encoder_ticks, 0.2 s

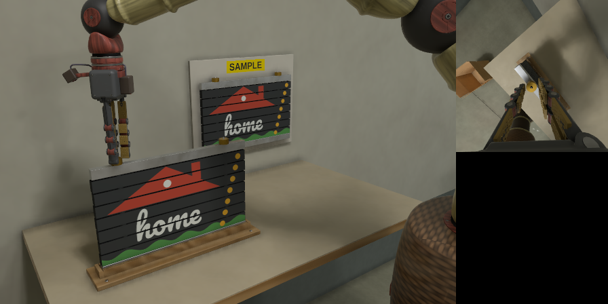R joints -23 39 14 54 0 72 168, 729 300 293, 1 0 -100, 58 -82 0, 32. Torso joints 210. Base. Camera 20 820 538, 59 -76 -29, -80 -61 -2
1784,2491,2207,2665,2048,2870,3957,32,210,0,0,2048

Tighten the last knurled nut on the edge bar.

1784,2495,2205,2661,2047,2873,3956,38,209,0,0,2048
